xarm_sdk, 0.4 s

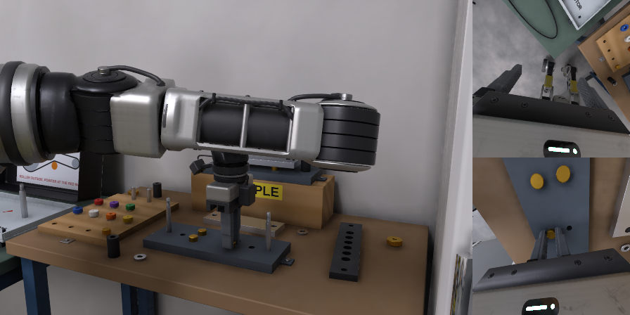R 247 -414 19, 0 0 -100, 82 -57 0, 17. L 367 167 244, 0 0 -100, 0 -100 0, 110. Base. Camera -522 -287 347, 96 -17 -21, -18 -98 0
right.set_servo_cartesian([246.7, -413.7, 19.3, 179.9, 0.0, 55.0])
right.set_gripper_position(128)
left.set_servo_cartesian([367.5, 167.2, 244.3, 180.0, 0.0, 0.1])
left.set_gripper_position(850)
base.move(0.0, 0.0, 0.0)

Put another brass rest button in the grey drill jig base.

right.set_servo_cartesian([246.8, -413.6, 15.4, 179.8, 0.0, 54.9])
right.set_gripper_position(0)
